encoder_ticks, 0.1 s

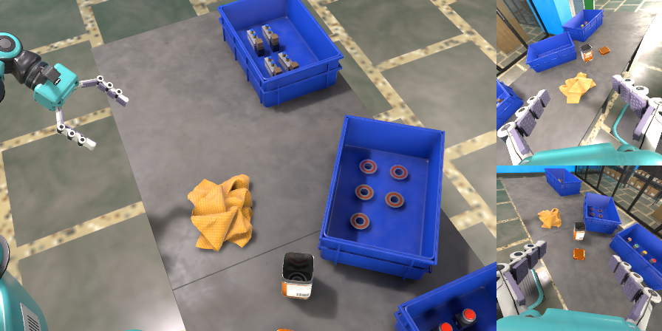R joints 43 16 131 58 94 89, 493 -313 1212, 52 67 -53, 78 -63 -2, 116. L joints 50 1 132 58 92 87, 415 297 1221, 62 -58 -53, -69 -72 -2, 116. Torso joints 274. Camera 499 -466 2035, 15 55 -82, 94 -34 -5
2538,2235,3533,2711,3120,3059,116,2616,2055,3546,2707,3099,3039,116,274

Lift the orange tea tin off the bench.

2538,2243,3545,2711,3120,3058,116,2615,2064,3561,2707,3097,3040,116,252
